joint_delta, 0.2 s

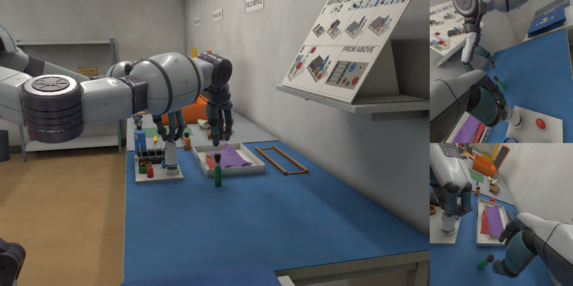R joints 103 29 -69 74 89 -65 -28, 873 -28 164, 0 1 -100, 39 92 1, 49, tips 21 23 153, 30 93 155, 6 93 154. L joints 85 45 -57 116 54 -70 24, 709 78 148, 6 0 -100, -79 62 -5, 10, tips 22 -43 153, 30 -71 154, 5 -75 155. Torso joints 419. Base. Camera 765 -1241 455, 7 97 -25, 100 -8 -2

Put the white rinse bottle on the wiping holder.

R500500500500500500500499t500500500i500500500m500500500 L493500498498493507499490t499493498i500504499m500505498 B500500500
